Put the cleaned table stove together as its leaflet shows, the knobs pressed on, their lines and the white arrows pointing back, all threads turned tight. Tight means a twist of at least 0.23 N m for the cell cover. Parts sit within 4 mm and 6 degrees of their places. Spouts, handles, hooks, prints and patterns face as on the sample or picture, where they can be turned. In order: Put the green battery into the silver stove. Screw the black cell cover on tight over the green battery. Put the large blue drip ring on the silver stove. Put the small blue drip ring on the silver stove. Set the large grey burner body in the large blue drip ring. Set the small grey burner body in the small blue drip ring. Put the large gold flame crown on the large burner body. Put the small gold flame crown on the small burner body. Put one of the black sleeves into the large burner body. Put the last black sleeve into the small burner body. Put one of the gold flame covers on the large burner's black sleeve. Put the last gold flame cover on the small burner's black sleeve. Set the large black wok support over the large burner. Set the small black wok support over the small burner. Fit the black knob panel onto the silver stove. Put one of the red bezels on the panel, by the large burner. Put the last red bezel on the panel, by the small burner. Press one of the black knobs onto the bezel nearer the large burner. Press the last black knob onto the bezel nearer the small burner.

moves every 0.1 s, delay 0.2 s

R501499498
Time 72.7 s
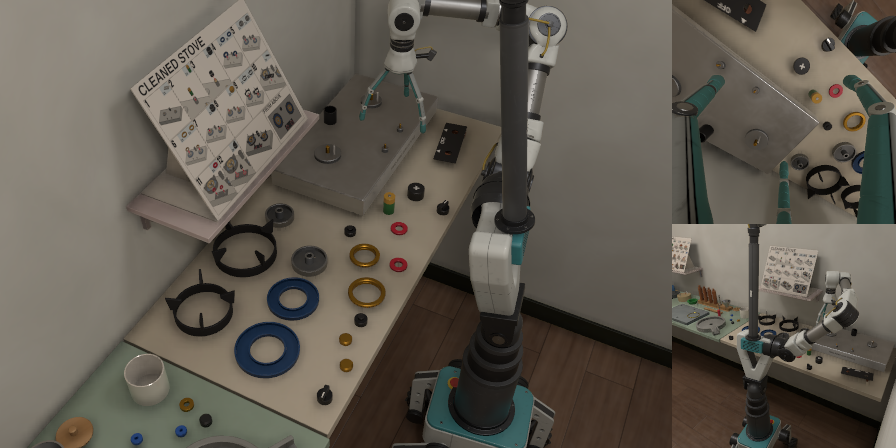C545 R543792649500600500467500406175t500404700i583548700m417548700e631733654

hold
R500499499
R500500499e500497503
Re501494504
Re502490504
Re501489505
Re501487506
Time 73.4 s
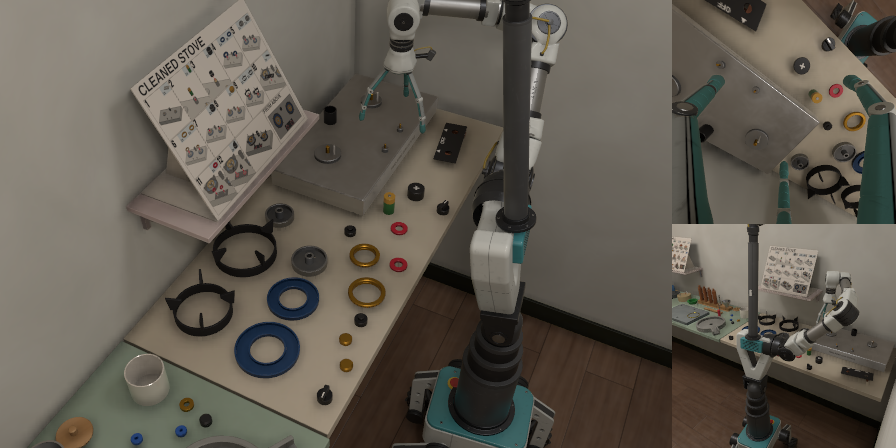C545 R543792650500600500467500406175t500404700i583548700m417548700e632732654

Re501484506
Re501482506
Re501481506
Re501481506
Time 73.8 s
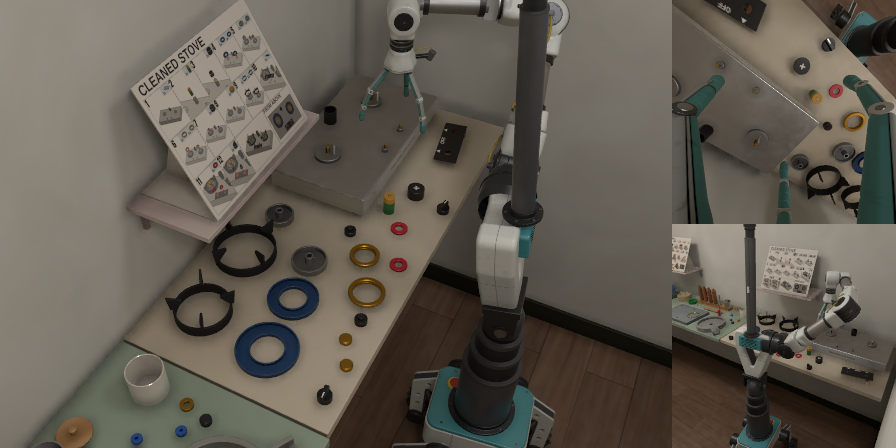C545 R543792650500600500467500406175t500404700i583548700m417548700e632727655

Re501481506
Re501481506
Re500481507
Re500480507
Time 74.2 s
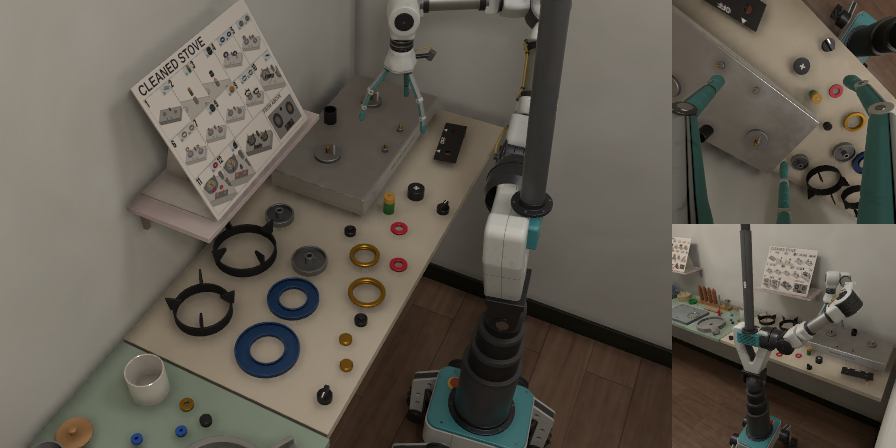C545 R543792650500600500466500406175t500404700i583548700m417548700e632719656

Re500480507
R501499498e499480507
Re499481507
Re499482507
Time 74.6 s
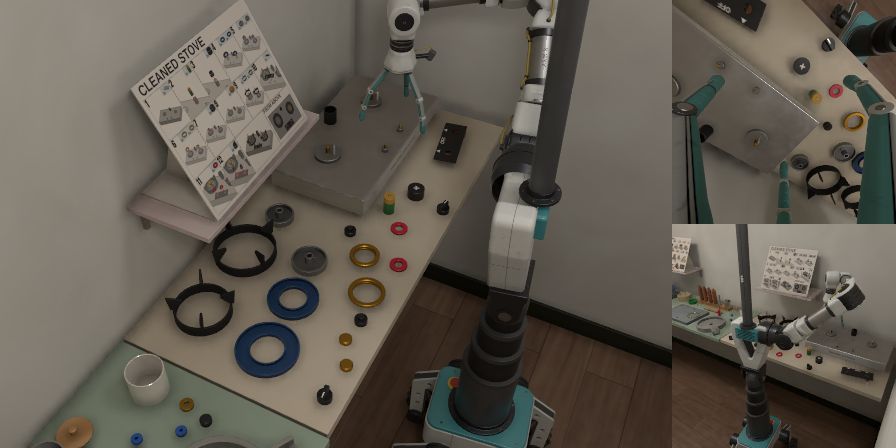C545 R543792650500600500467500406175t500404700i583548700m417548700e632712657

R501498498e499485506
Re499488506
Re500491505
hold
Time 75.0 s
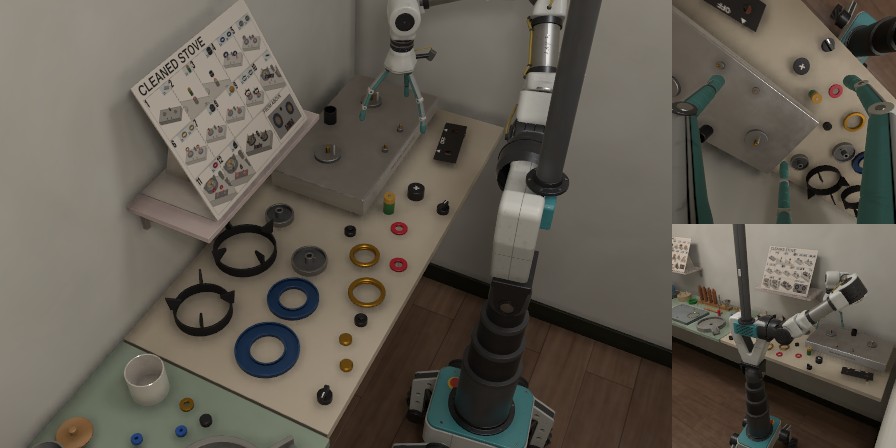C545 R543792649500600500467500406175t500404700i583548700m417548700e631705659

Re501497503
hold
R500497499
hold
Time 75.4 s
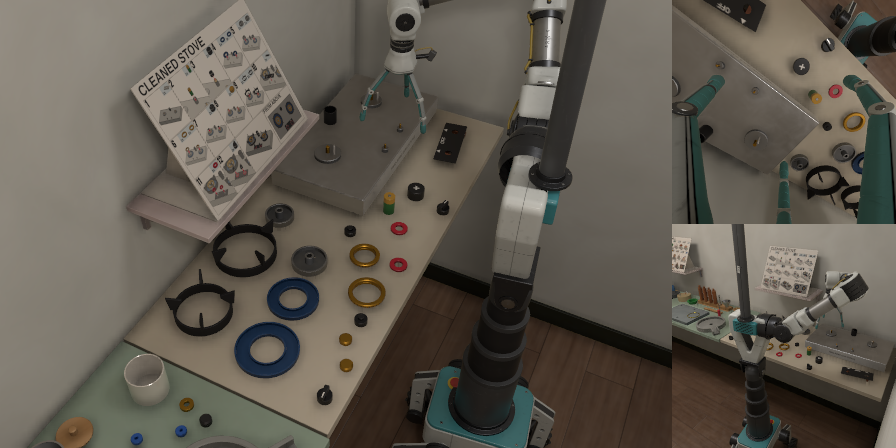C545 R543792649500600500467500406175t500404700i583548700m417548700e630702660

hold
R500503495t500505500i495497500m505497500
R500508492t500511500i491495500m509495500
R499516487t500512500i490494500m510494500
R498521484t500511500i491495500m509495500
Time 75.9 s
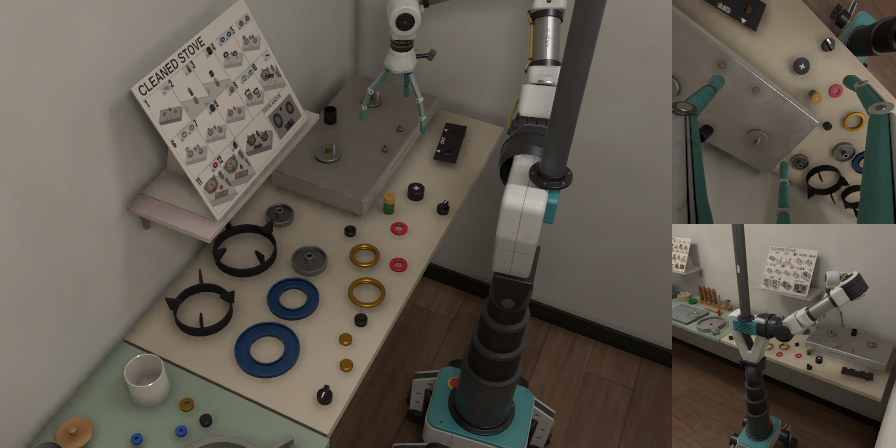C545 R543792649500600500467500406175t500406700i581547700m419547700e630701660

R498521484t500511500i490495500m510495500
R499517487t500511500i491495500m509495500
R500510491t500511500i491494500m509494500
Rt500511500i491494500m509494500
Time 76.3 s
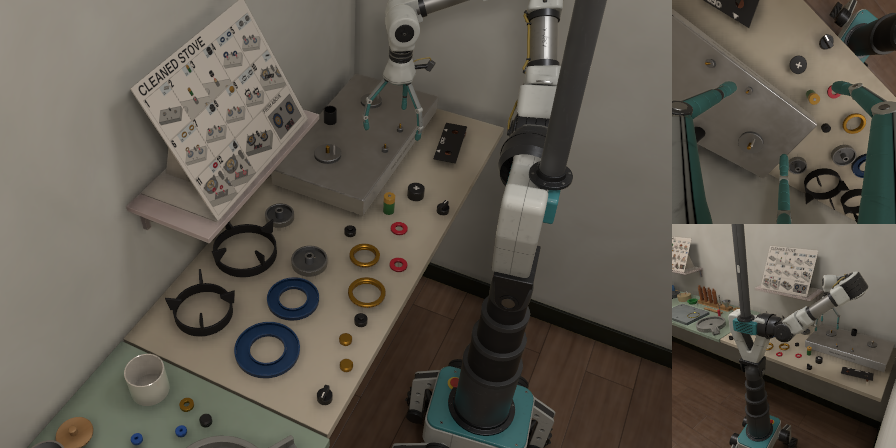C545 R542798645500600500467500406143t500422700i568539700m432539700e627701660

Rt500511500i490494500m510494500
Rt500511500i490495500m510495500
Rt500511500i490495500m510495500
Rt500511500i490494500m510494500
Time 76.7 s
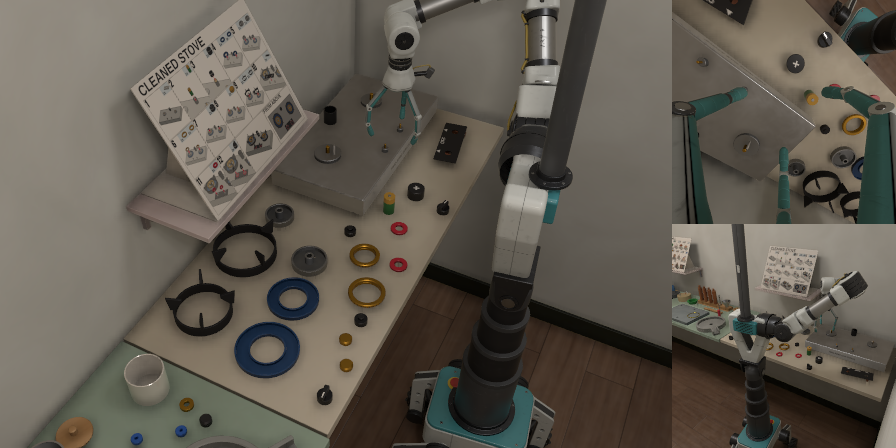C545 R542801644500600500467500406113t500438700i555531700m445531700e625701660

Rt500512500i490494500m510494500
Rt500512500i490494500m510494500
R501498497t500512500i490494500m510494500
R501497497t500512500i489494500m511494500
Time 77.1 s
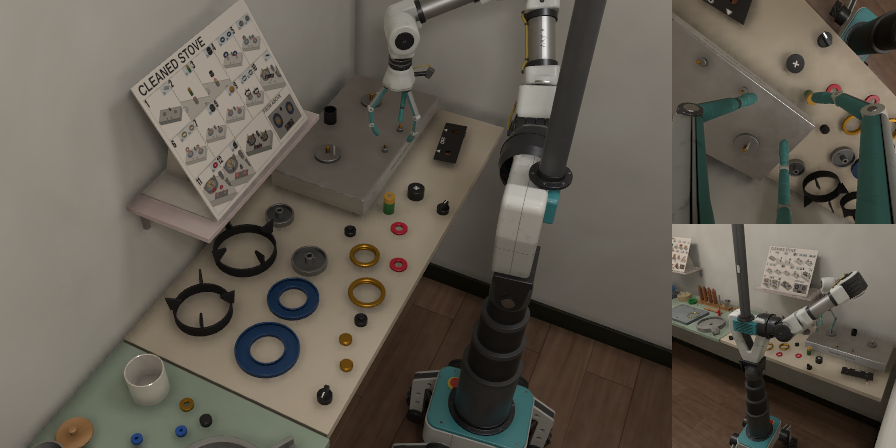C545 R542801644500600500467500406083t500453700i542524700m458524700e625701660

Rt500506500i495497500m505497500
Rt500504500i495497500m505497500
Rt500504499i495497499m505497499
Rt500510498i488493497m512493497
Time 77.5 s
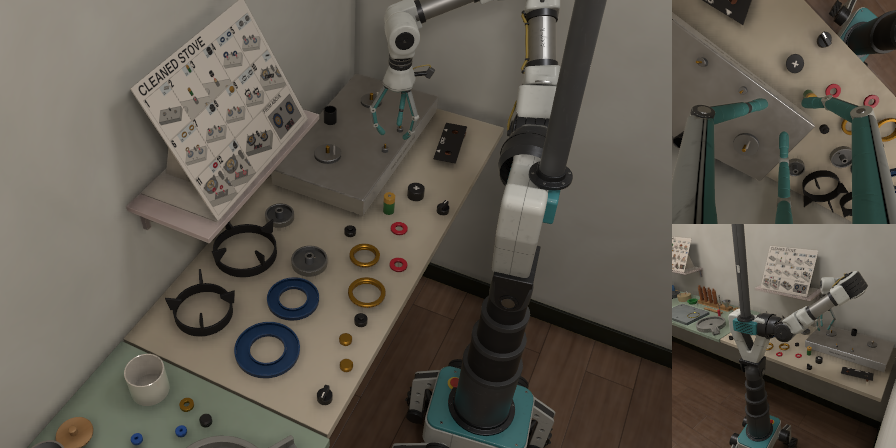C545 R542801643500600500467500406055t500468700i530517700m470517700e626701660

Rt500499500i499500500m501500500
Ri503502501m497502501
R502499500t500495501
R504499503500501501500
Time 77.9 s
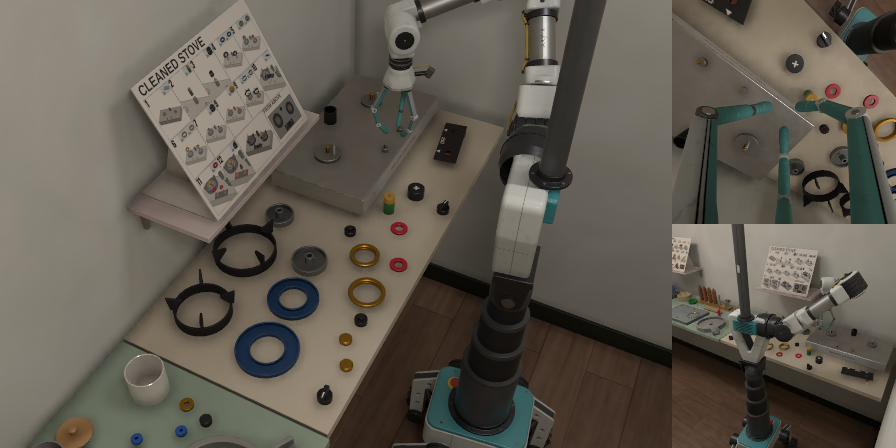C545 R542801643500600500467500406037t500474699i522513698m478513698e626701660

R507499506500502501500
R510499509500502501500
R512500512500503501500
R515501514499503502500
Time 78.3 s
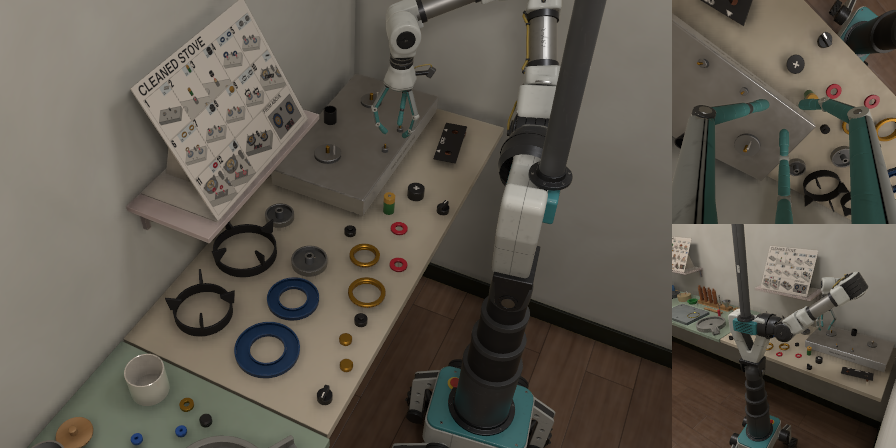C545 R543801644499600500466499406048t500469700i526515699m474515699e627702660

R518503515498504502500
R520505516498504502500
R521508516497504502500
R521510514497504502500e532531512
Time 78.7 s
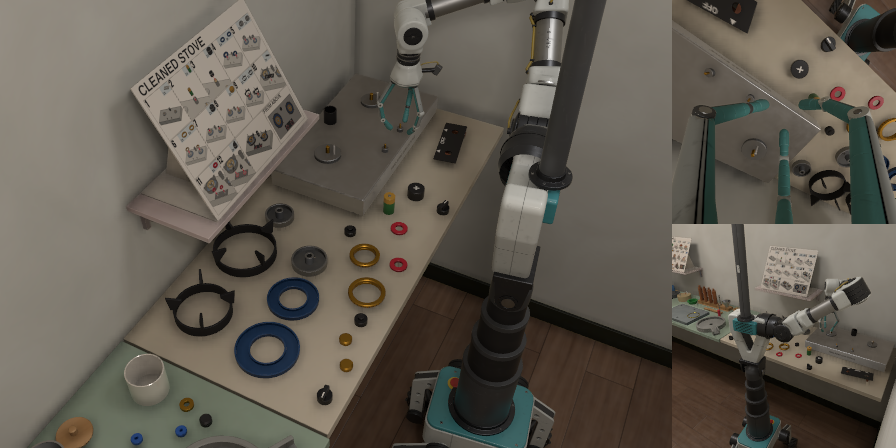C545 R547801649498600498463498407048t500469700i526515699m474515699e635706662

R521513511496503502500e532537513
R520517508495502502500e531540513
R518521504495501502500e528545513
R515523499494499502500e524547513
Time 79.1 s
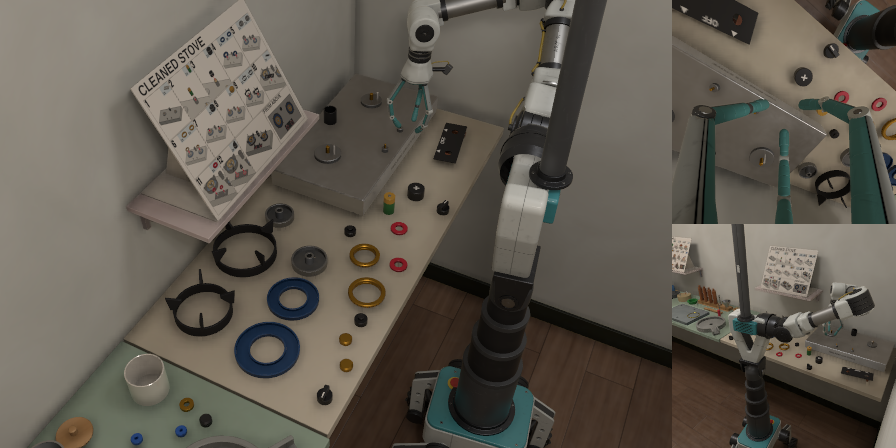C545 R554805654495600495458493409048t500469700i526515699m474515699e645715666

R511526494494498502500e519551514
R507527490494496502500e513553514
R502528485494494502500e507555514
R497528480494492502500e499555514
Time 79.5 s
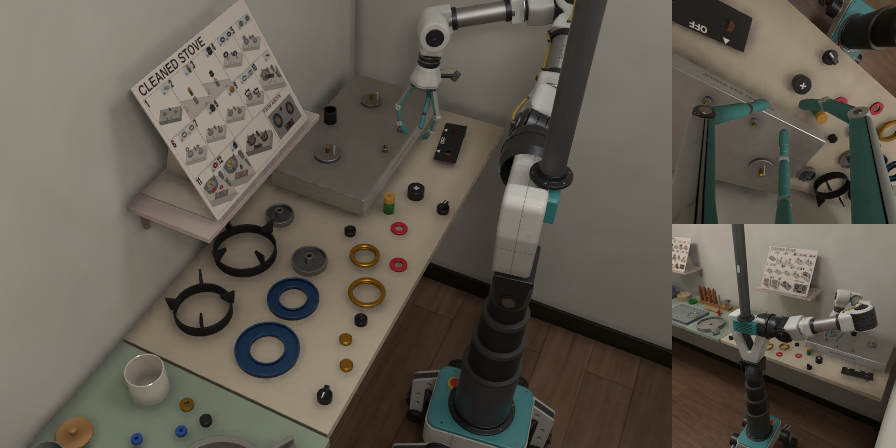C545 R559812655492599488459486410048t500469700i526515699m474515699e653729670

R492528475495490502500e491550513
R488526472496488502500e486548513
R485524469497486501500e478543513
R483521468498484501500e473538512
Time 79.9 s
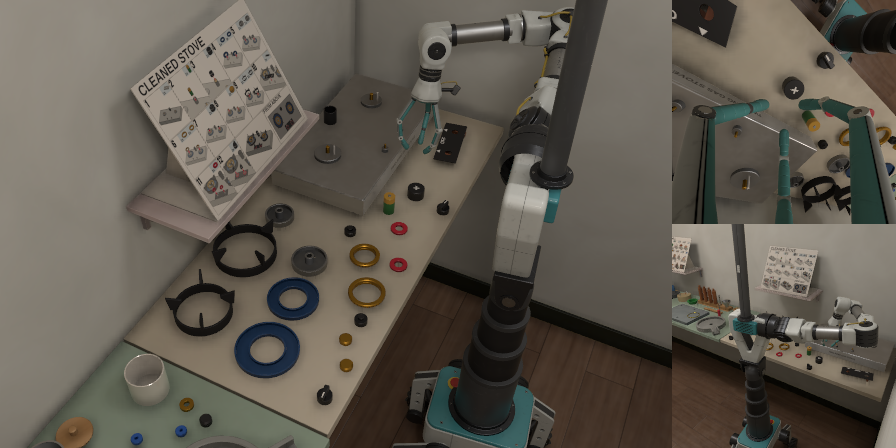C545 R559822649491598480466478408048t500469700i526515699m474515699e653747675

R482519467499483501500e468534511
R481516467501483501500e465528510
R481512468503483501500e462520509
R481509470504483501500e461513507
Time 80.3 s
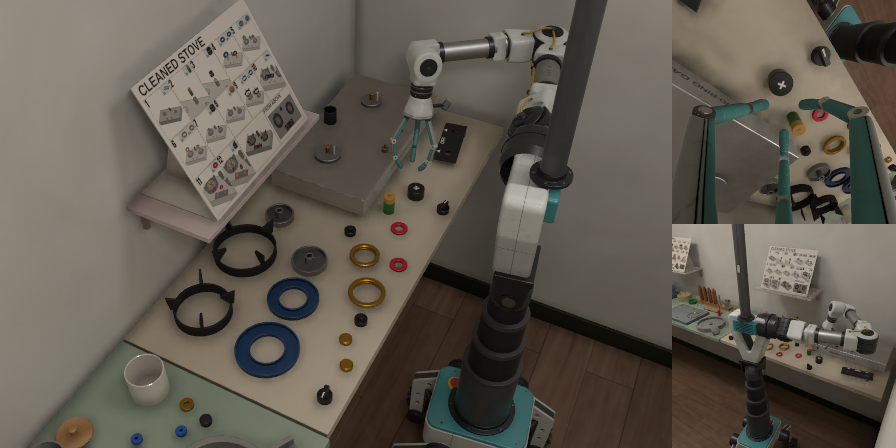C545 R554830639493597476482475405048t500469700i526515699m474515699e644762679

R481507472506482501500e459508506
R482505475507482501500e458504504
R484503479508484501500e463500503
R487502482508485500500e466497502
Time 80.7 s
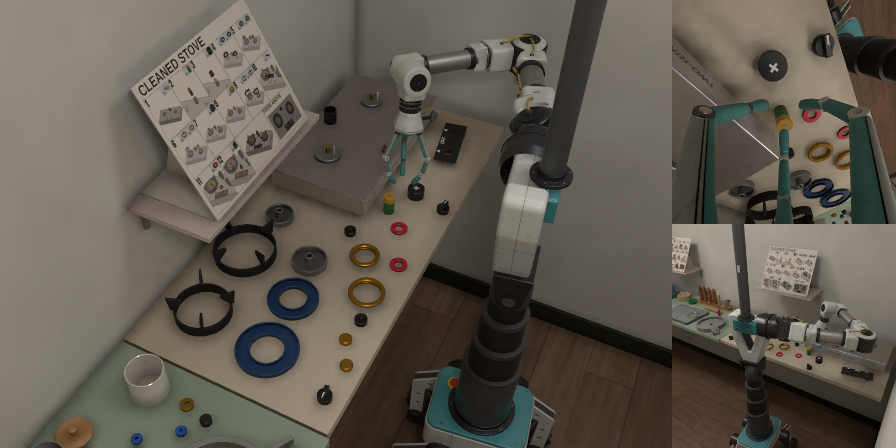C545 R548834630497598478501478402048t500469700i526515699m474515699e631768681

R488500485508486500500e468493501
R489499488509487500500e470492500
R490498491508489501500e474490498
R492498493508490501500e480490499
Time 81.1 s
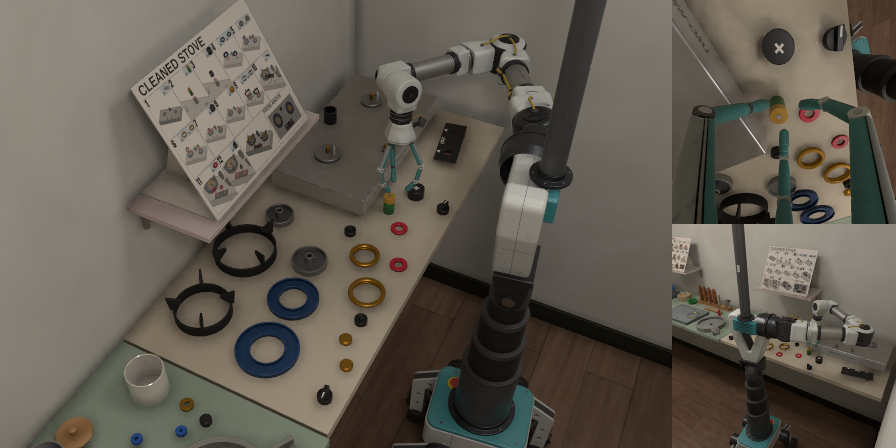C545 R543835624500599486519487403048t500469700i526515699m474515699e617768682

R494498495507492500500e483490499
R496498496506493500500e487491499
R497498497505495500500e491493499
R498498497
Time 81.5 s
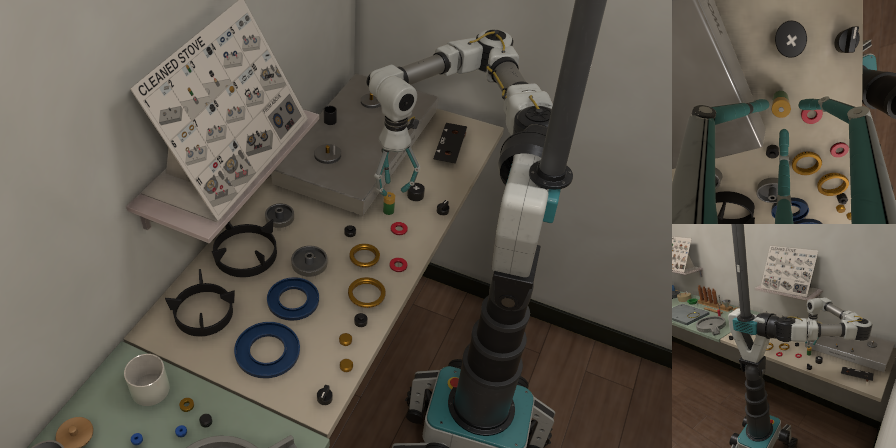C545 R540835623500600495531496405048t500469700i526515699m474515699e608764682

R499498498
hold
hold
hold
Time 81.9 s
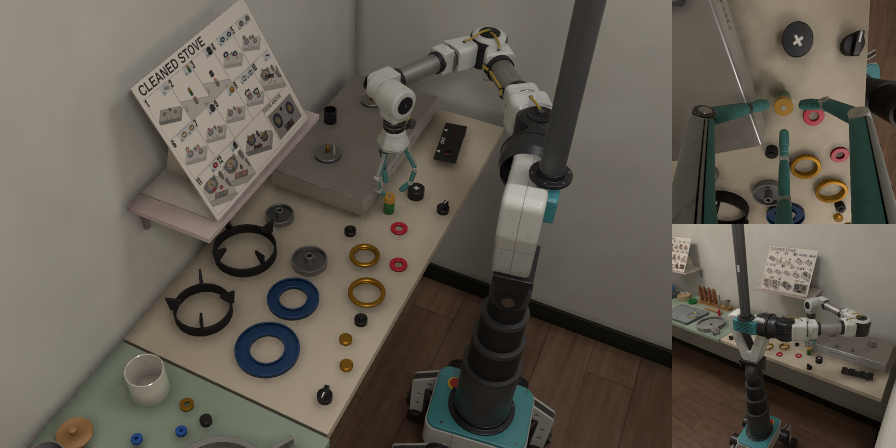C545 R539835623500600500535500406048t500469700i526515699m474515699e605763681

R501500498
R501509498
R501518498501499500500
R501524498
R500523498
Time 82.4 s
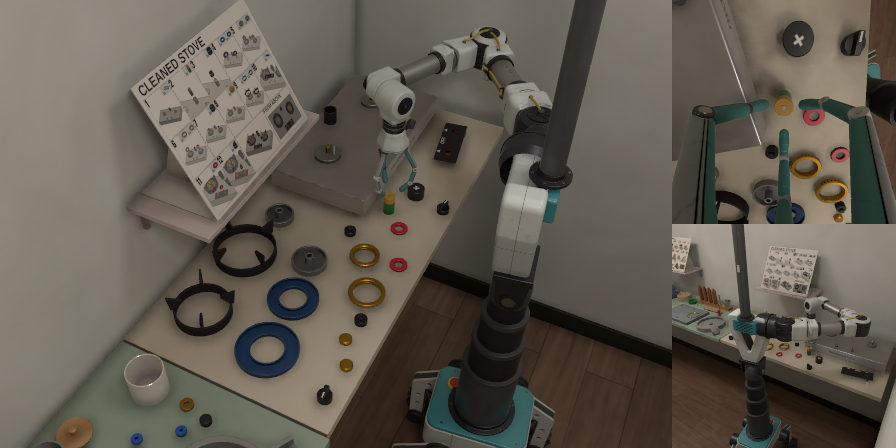C545 R539835623500600500535500406048t500469700i526515699m474515699e605763681

R500516498
hold
R501502499
hold
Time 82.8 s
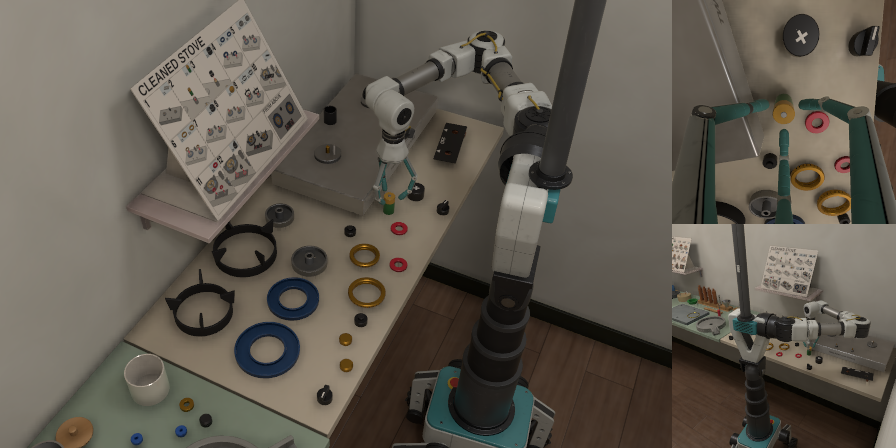C545 R539843622500600500536500407048t500469700i526515699m474515699e604765681

hold
hold
Rt500505500i496497500m504497500
hold
Rt500505500i496497500m504497500
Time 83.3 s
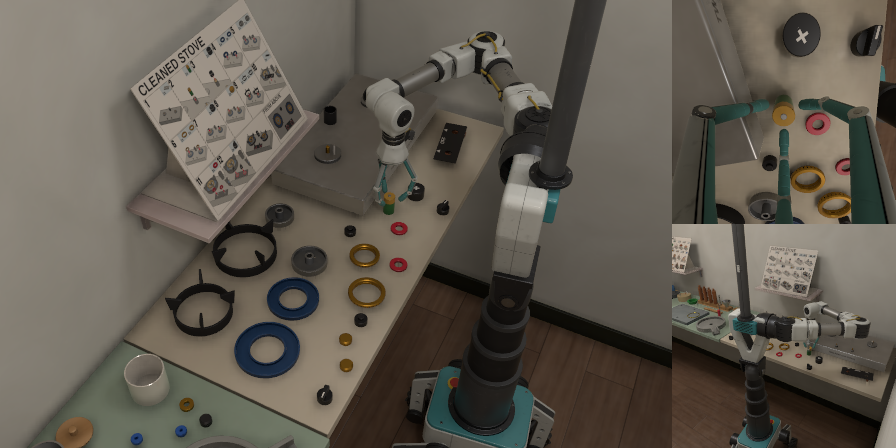C545 R539844622500600500536500407048t500470700i526515699m474515699e604766681

Rt500505500i496498500m504498500
Rt500505500i496498500m504498500
Rt500505500i496498500m504498500
Rt500505500i496498500m504498500
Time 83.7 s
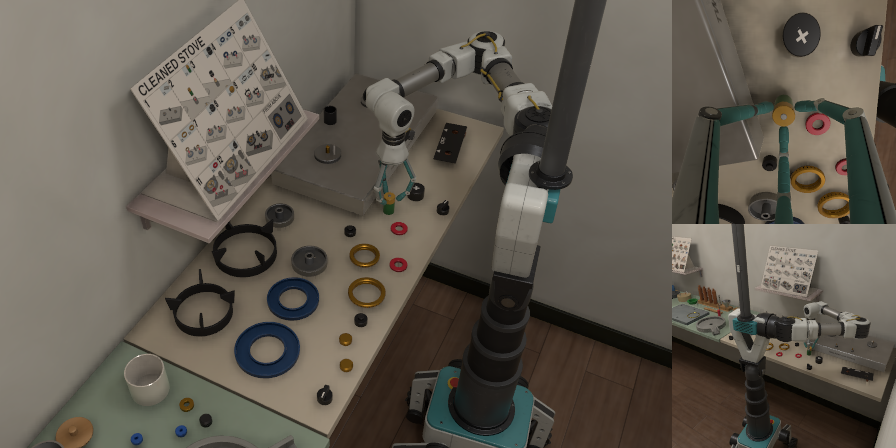C545 R539844623500600500536500407033t500477700i520511699m480511699e604766681

Rt500502499i498499499m502499499
Rt500507498i491494497m509494497
Rt500513495i483490493m517490493
Rt500517494i479488492m521488492
hold
R500493498t500515495i479488492
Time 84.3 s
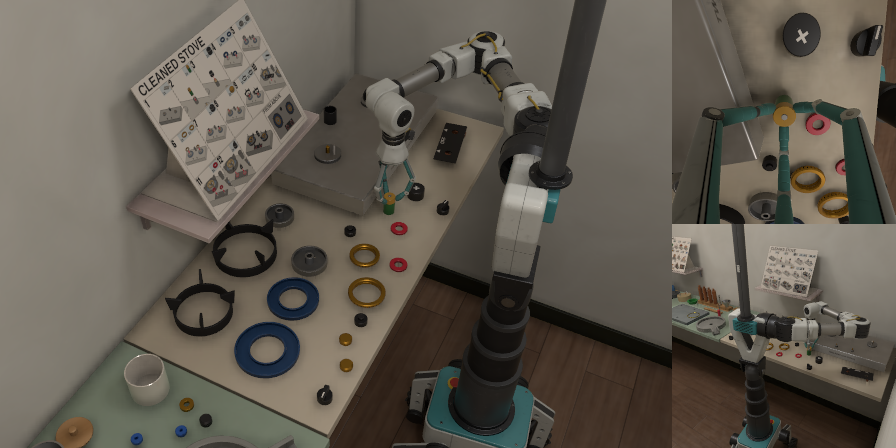C545 R539844623500600500536500407027t500481699i518510699m482510699e604766681

R500484499
R500469499
R501452499
R498441504e507480502
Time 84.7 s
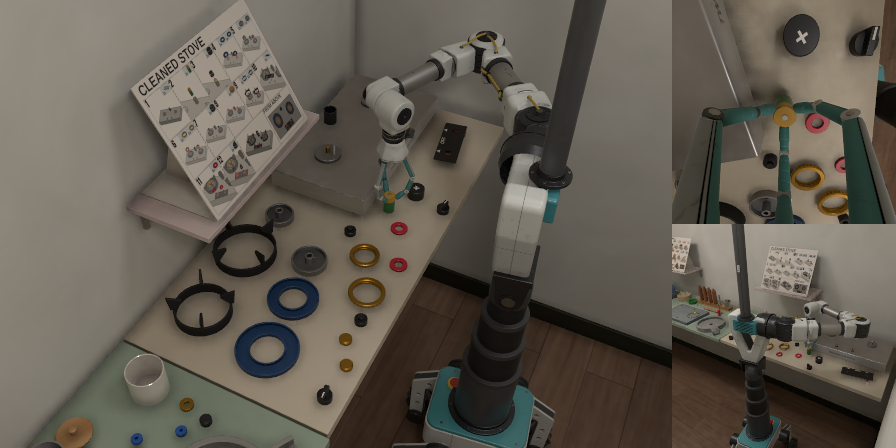C545 R539841623500600500536500407027t500481699i518511699m482511699e604765681

R492439515
R485447531
R477461546
R473474557
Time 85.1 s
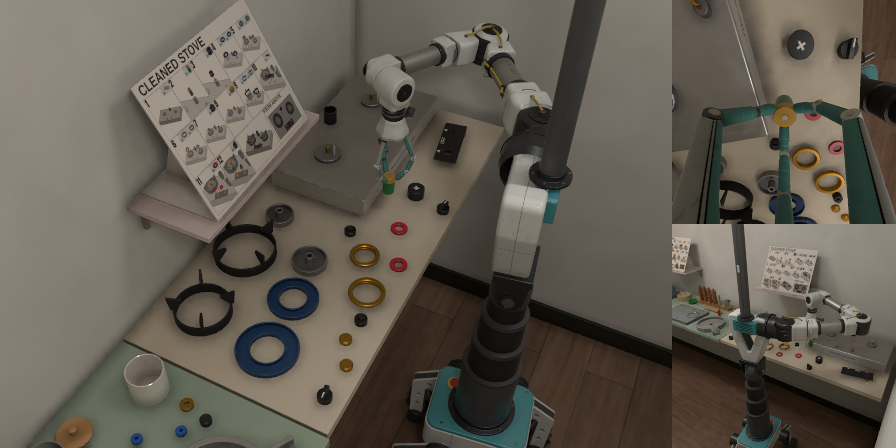C545 R537824625500600500536500407027t500482699i518511699m482511699e605760681

R470482562
R469486565
R468488565
R468488565
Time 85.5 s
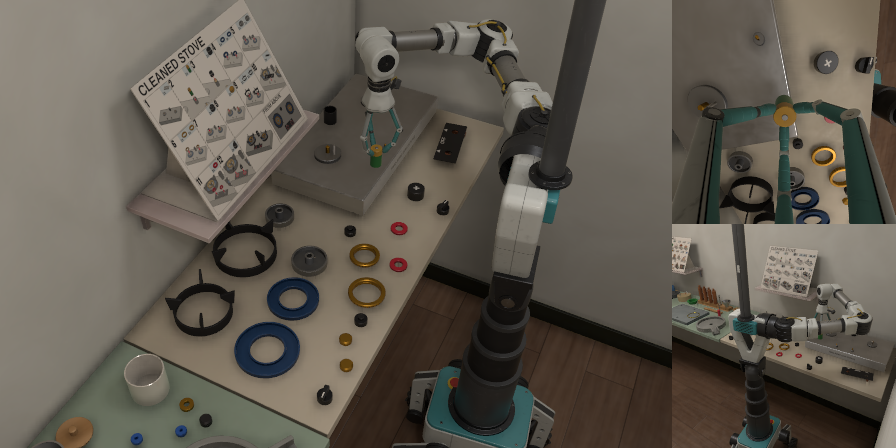C545 R528815644501600500536500407027t500482699i518511699m482511699e607757681

R469488565e487495498
R469488565e483494498
R469489565e479493495
R468489565e473492493
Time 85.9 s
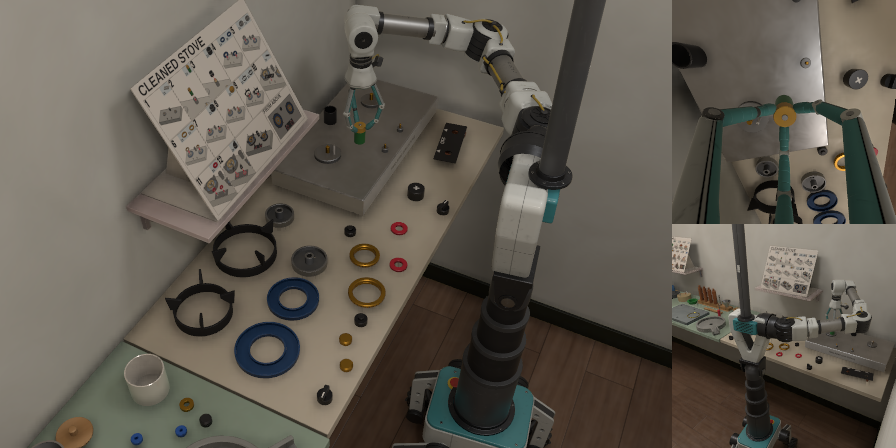C545 R517812665501600499536499407027t500482699i518511699m482511699e603757681

R468489565501501501500
R469492564
R469496563
R474504554
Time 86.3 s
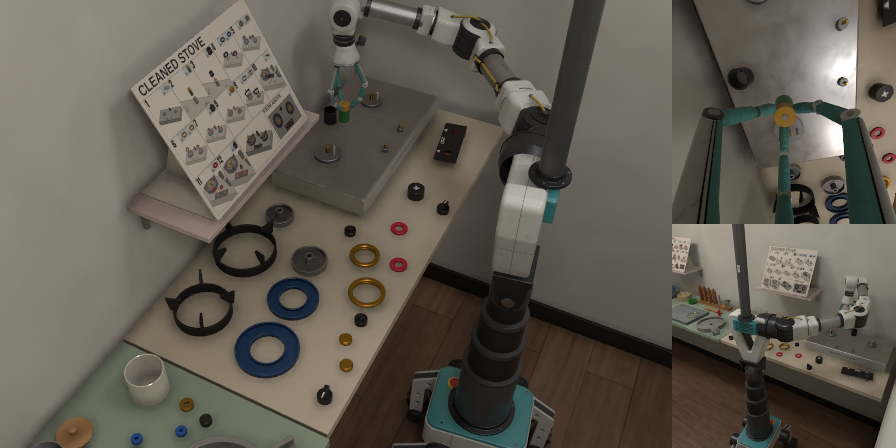C545 R506809687501600499535499406027t500482698i518511699m482511699e595754679

R481513538t500514496m521488492
R490515522
R496510509
hold
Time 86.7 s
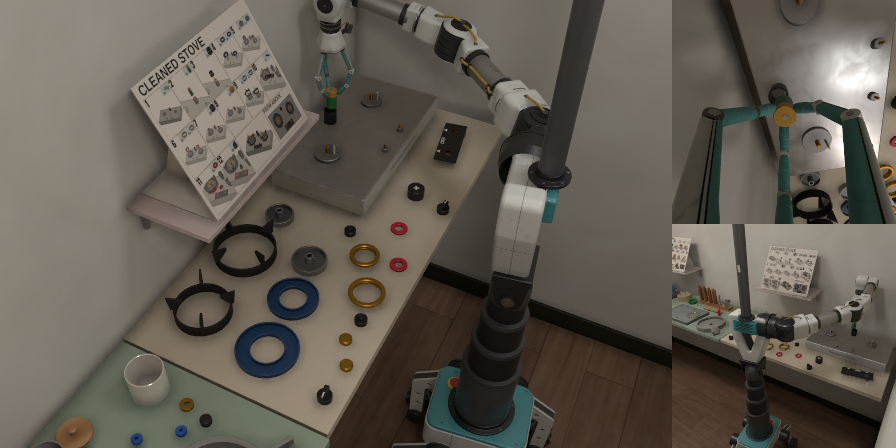C545 R498811704500600499535499406027t500481699i518511699m483511699e582752674

hold
hold
R501499498501500500500
hold
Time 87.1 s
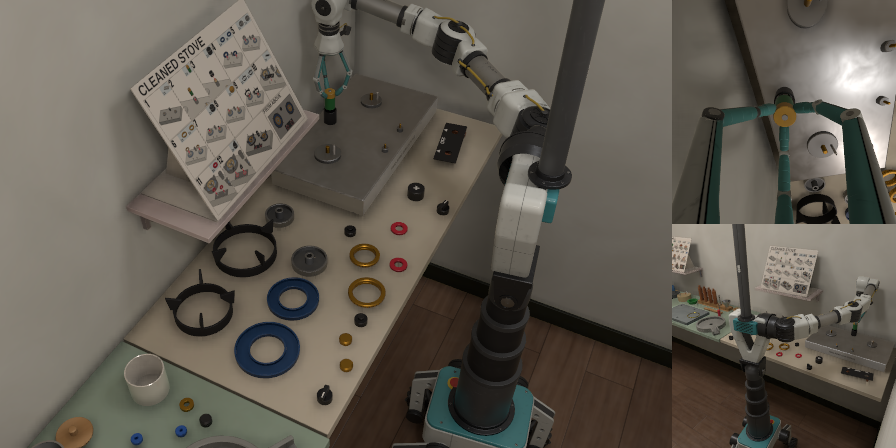C545 R497813706500600500535500406027t500481699i518511699m483511699e580753674

hold
R501500499499500500500
R501502499498500499500
R501504499
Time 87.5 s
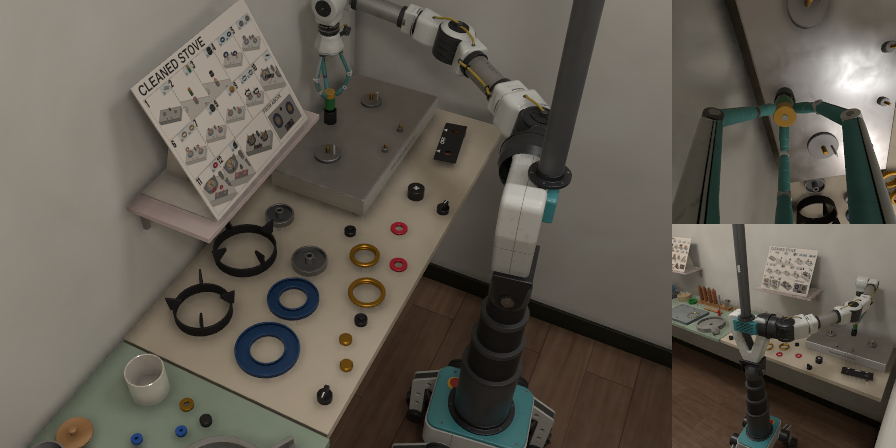C545 R497813706500600501535500406027t500481699i518511699m483511699e581753674

R501506498
R501508498
R501511498
R501513498
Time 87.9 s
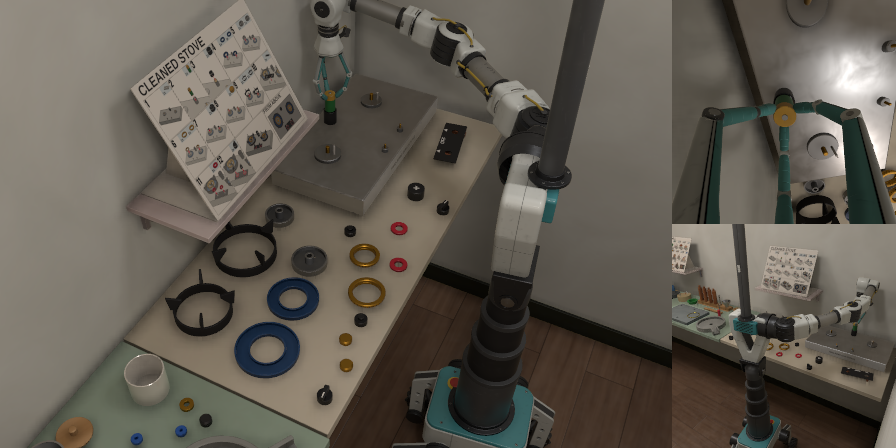C545 R497815706501600499535498406027t500481699i518511699m483511699e579754673

R501515498
R501516498
R501515498
R501514498
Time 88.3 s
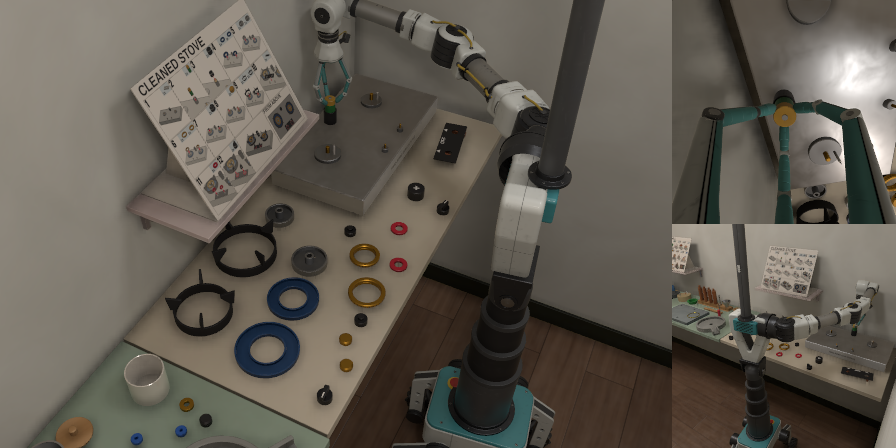C545 R497820706501600499535498406027t500481699i518511699m483511699e580756674

R501512498
R501507498i478488492m522489492
hold
hold
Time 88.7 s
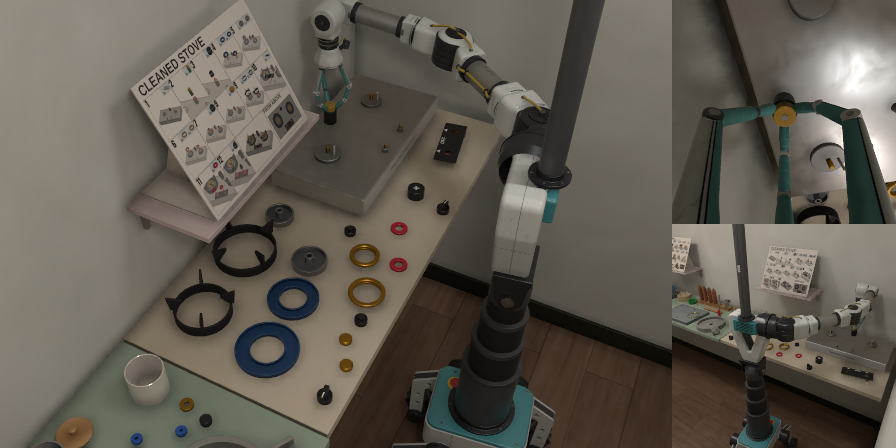C545 R497825706501600499535498406027t500481699i518511699m483511699e580759674

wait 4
R502498498
hold
hold
hold
R501499498t500510497i483491494m516491494
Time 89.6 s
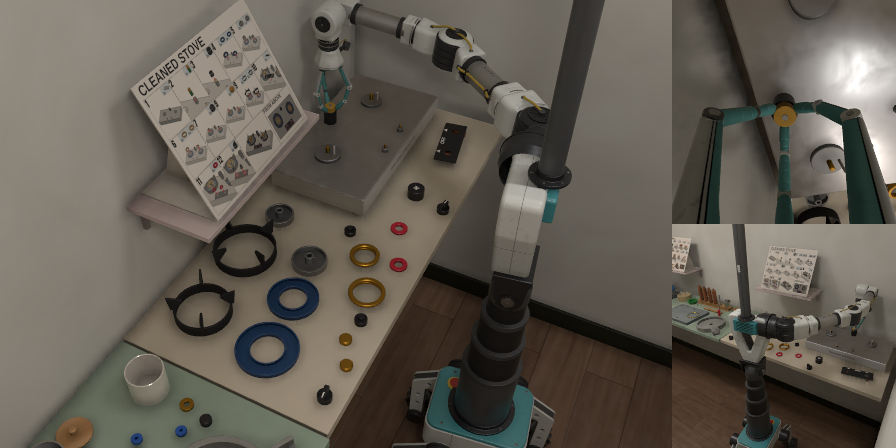C545 R497826706501600499535498406027t500481699i518511699m483511699e581759674

Rt500503499i494497498m506497498
Rt500499500i501500500m499500500
Rt500499500i501501500m499501500
Rt500499500i501501500m499501500
Rt500498500i502501500m498501500
Rt500495500i504502500m497502500
Rt500495500m497502500
Ri502501500m498501500
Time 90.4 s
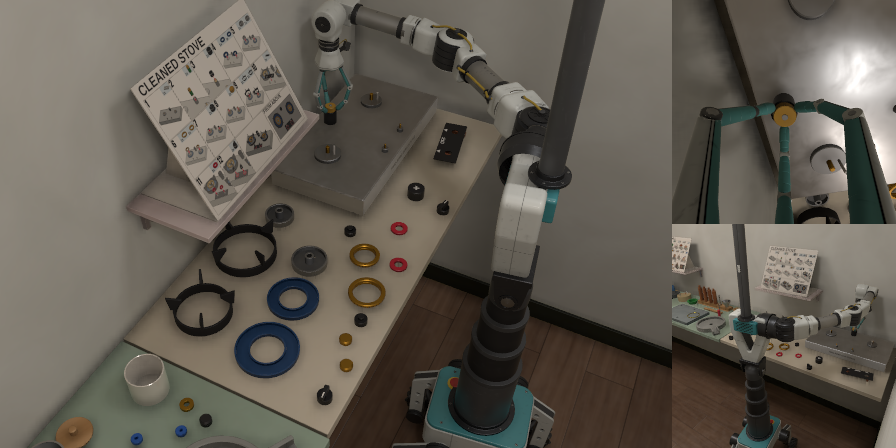C545 R497826706501600499535498406033t500479699i520512699m480512699e581759674

R501494498t500495500i504502500m495502500
R501487498t500490500i508504500m491504500
R506478492500498500500t500489500i509505500m490505500
R515472482500495500500
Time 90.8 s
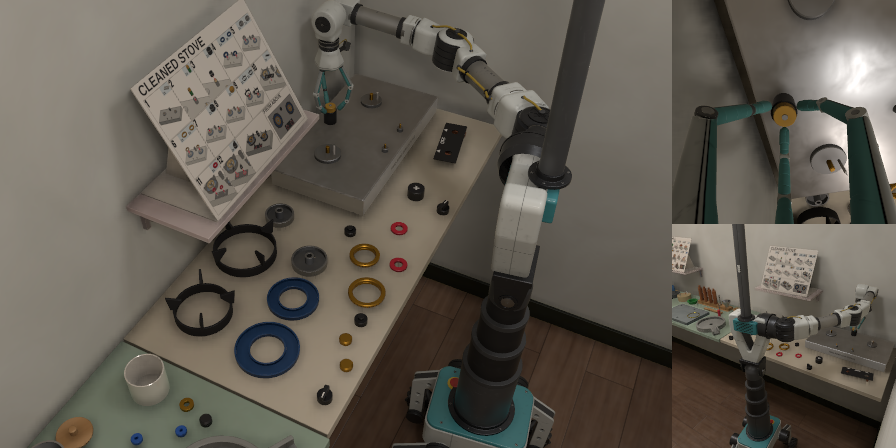C545 R497826706501600499535498406043t500472699i524514699m476514699e581759674

R526476471500490501500t500497501i503502500
R536486460500485501500
R542497453500481500500
R545504449500479500500
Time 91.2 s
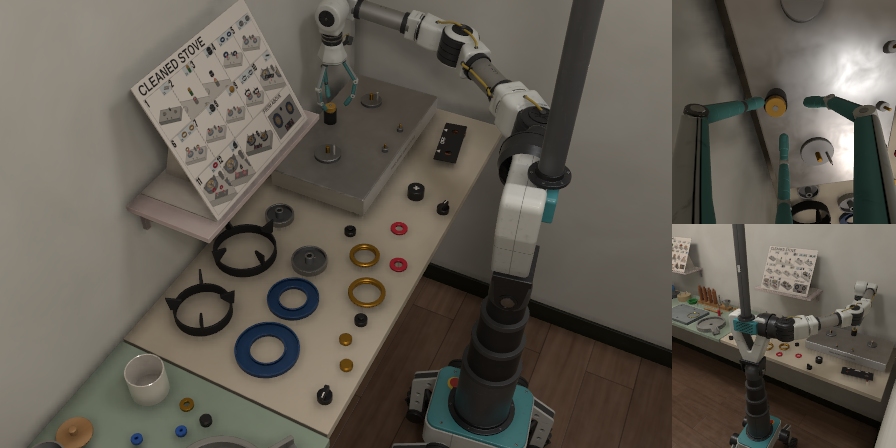C545 R501819702501600499539499408064t500461699i533519699m467519699e586757676

R546508448499478500500
R547510448499478500500
R547510448499478499500
R546510448499478499500
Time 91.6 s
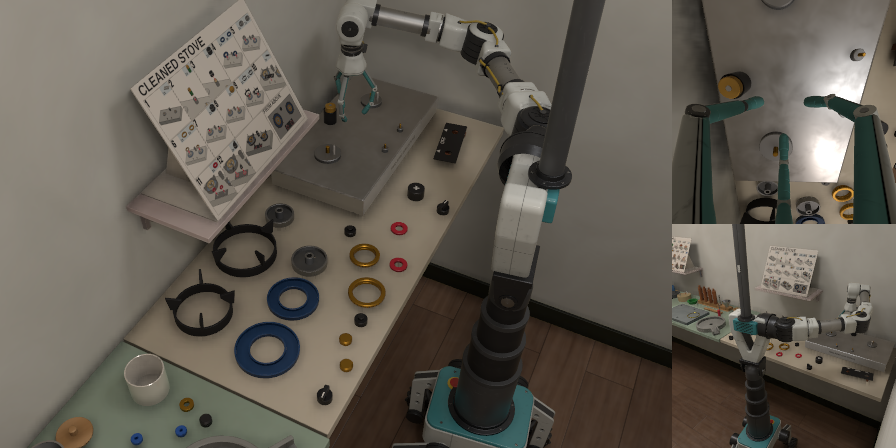C545 R515819687500600500559500419064t500461700i533519699m466519699e603759681

R546510448499478500500
R546511449499478500500
R546511449499478500500
R546513449499479500500
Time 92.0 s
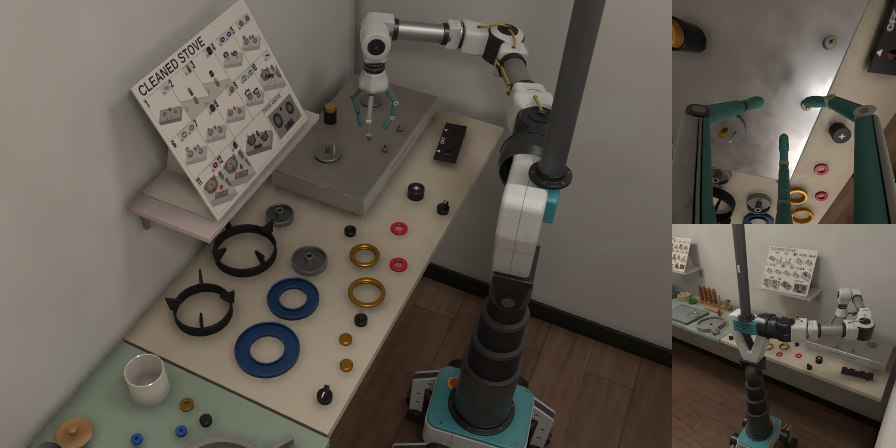C545 R530823671500600500577500436064t500461700i533519699m466519699e617761682

R545515449499479500500
R544519450500478500500
R542524453500479499500
R538531457500480499500
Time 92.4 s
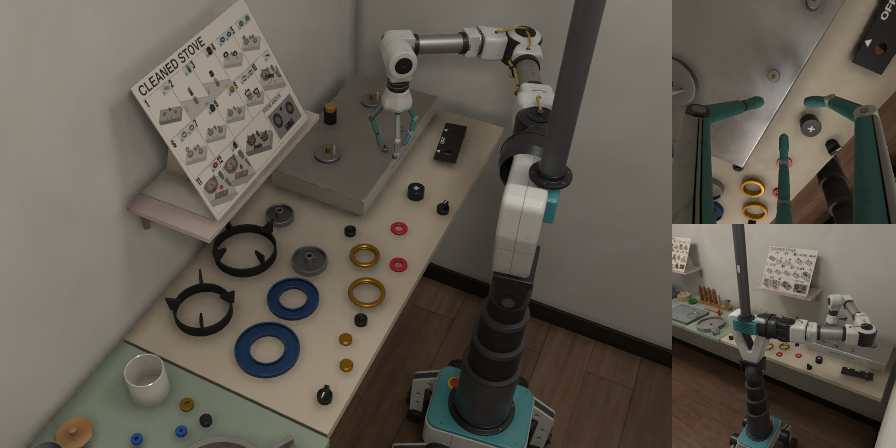C545 R545828655499600500590501457064t500461700i533519699m466519699e629762682

R530533466499484499500
R519531478499488500500
R510523489
R504514495
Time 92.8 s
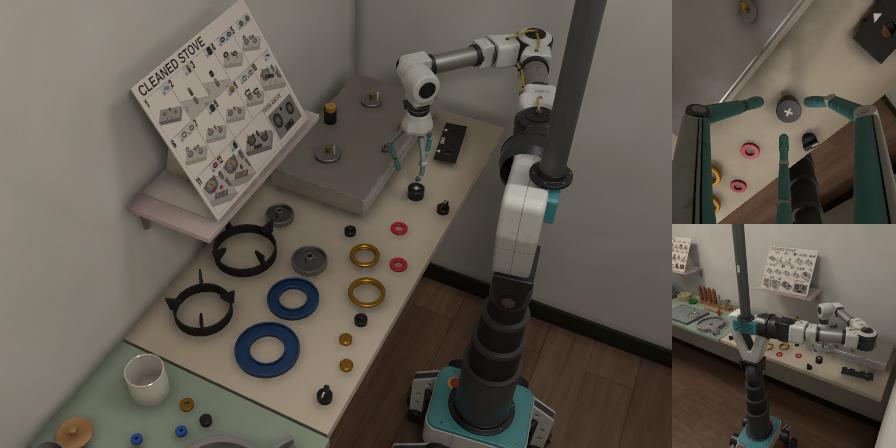C545 R557837641500600500598500478064t500461700i533519699m466519699e636763681

hold
hold
hold
hold
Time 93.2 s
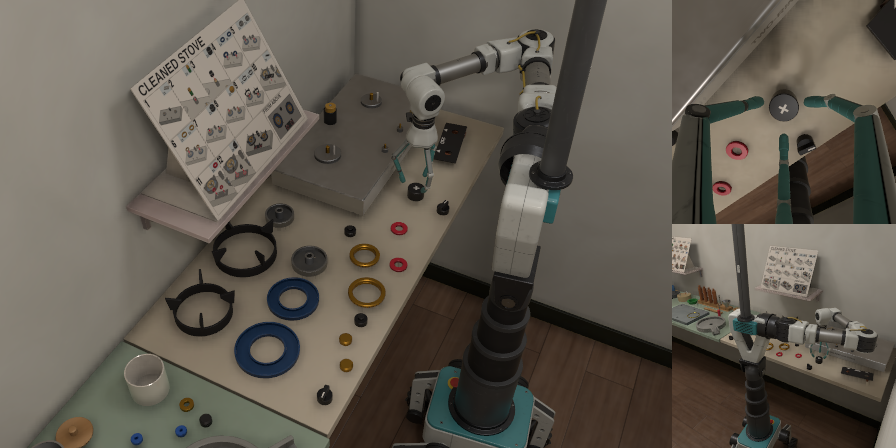C545 R560843638500600500599500484064t500461700i533519699m466519699e637764681

hold
hold
R500499499
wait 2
R500508499
R500517499501500500500
R500523499
R500523499
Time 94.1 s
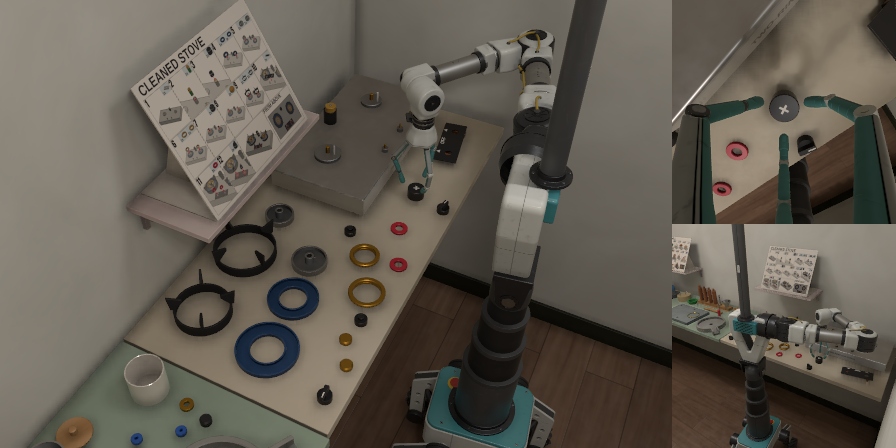C545 R559844639500600500599500483064t500461700i533519699m466519699e637764681

R501516499
hold
hold
hold
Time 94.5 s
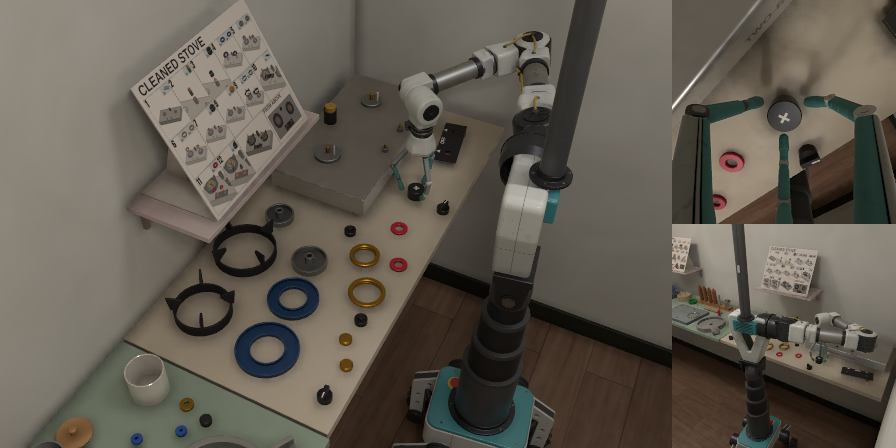C545 R559851639500600500599500484064t500461700i533519699m466519699e636766681

hold
Rt500503500i498499500m502499500
Rt500506500i496498500m504498500
Ri496498500m504498500
Rt500506499i496497500m504498500
